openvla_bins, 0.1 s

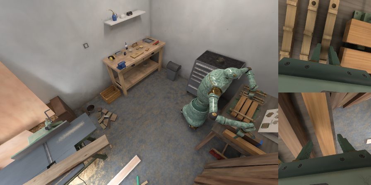R 1059 463 1220, 8 65 76, -72 56 -41, 75. L 1587 94 1590, 33 80 50, -73 55 -41, 23. Base. Camera 2236, -8 -65 -75

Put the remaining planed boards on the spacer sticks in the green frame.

128 128 128 128 128 128 173 125 118 115 128 128 128 0 128 128 128
